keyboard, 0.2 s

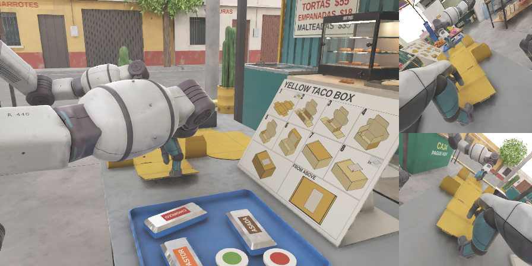R -82 341 807, -3 99 10, -33 -11 94, 36, tips 24 19 139, 24 96 141, 9 54 93. L -250 342 1293, 3 99 -10, -33 11 94, 36, tips 24 -19 140, 23 -96 140, 8 -54 93. Base. Camera 374, 0 28 96, 100 0 0

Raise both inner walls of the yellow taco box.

R> r5 w2 x16 thumb -1 0 0 L> r6 s1 x17 thumb 0 -1 -1
